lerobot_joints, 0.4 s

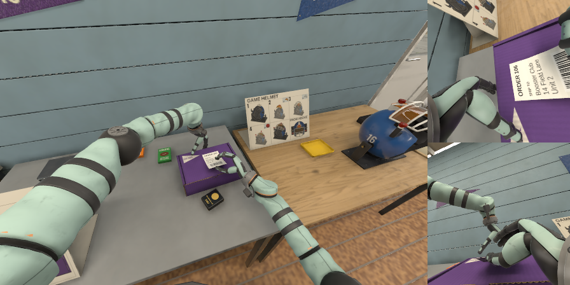R joints 32 9 -26 75 -60 30 116, 540 68 129, 8 97 -24, 78 8 62, 24, tips 13 21 105, 18 58 105, 4 58 105. L joints 87 30 -85 38 120 -78 21, 634 170 88, -41 19 -89, -80 39 46, 81, tips 13 10 103, 18 -88 105, 3 -89 105. Torso joints 246. Base. Head 9 35. Camera 146 14 598, 73 13 -67, 16 -99 -2
{"right_j1.pos": 32.0, "right_j2.pos": 8.8, "right_j3.pos": -26.1, "right_j4.pos": 75.1, "right_j5.pos": -59.9, "right_j6.pos": 30.3, "right_j7.pos": 115.8, "right_grip.pos": 30, "right_thumb_x.pos": 13.0, "right_thumb_y.pos": 21.4, "right_thumb_z.pos": 104.7, "right_index_x.pos": 17.9, "right_index_y.pos": 57.9, "right_index_z.pos": 105.5, "right_middle_x.pos": 3.6, "right_middle_y.pos": 57.9, "right_middle_z.pos": 105.0, "left_j1.pos": 86.6, "left_j2.pos": 29.8, "left_j3.pos": -85.0, "left_j4.pos": 38.1, "left_j5.pos": 119.8, "left_j6.pos": -78.4, "left_j7.pos": 21.4, "left_grip.pos": 100, "left_thumb_x.pos": 12.9, "left_thumb_y.pos": 10.3, "left_thumb_z.pos": 103.3, "left_index_x.pos": 17.8, "left_index_y.pos": -88.2, "left_index_z.pos": 104.5, "left_middle_x.pos": 3.2, "left_middle_y.pos": -89.1, "left_middle_z.pos": 105.1, "t1.pos": 245.7, "forward.pos": 0.0, "left.pos": 0.0, "turn_left.pos": 0.0, "pan.pos": 9.1, "tilt.pos": 35.0}

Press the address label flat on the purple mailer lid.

{"right_j1.pos": 31.5, "right_j2.pos": 9.1, "right_j3.pos": -26.4, "right_j4.pos": 76.0, "right_j5.pos": -60.0, "right_j6.pos": 29.8, "right_j7.pos": 116.3, "right_grip.pos": 30, "right_thumb_x.pos": 12.8, "right_thumb_y.pos": 20.9, "right_thumb_z.pos": 104.6, "right_index_x.pos": 17.9, "right_index_y.pos": 57.2, "right_index_z.pos": 105.4, "right_middle_x.pos": 3.8, "right_middle_y.pos": 57.4, "right_middle_z.pos": 105.1, "left_j1.pos": 86.6, "left_j2.pos": 30.4, "left_j3.pos": -85.1, "left_j4.pos": 39.3, "left_j5.pos": 119.6, "left_j6.pos": -78.2, "left_j7.pos": 22.0, "left_grip.pos": 100, "left_thumb_x.pos": 12.5, "left_thumb_y.pos": 10.9, "left_thumb_z.pos": 102.9, "left_index_x.pos": 17.9, "left_index_y.pos": -89.5, "left_index_z.pos": 104.5, "left_middle_x.pos": 3.3, "left_middle_y.pos": -89.3, "left_middle_z.pos": 105.1, "t1.pos": 245.7, "forward.pos": 0.0, "left.pos": 0.0, "turn_left.pos": 0.0, "pan.pos": 9.1, "tilt.pos": 35.0}
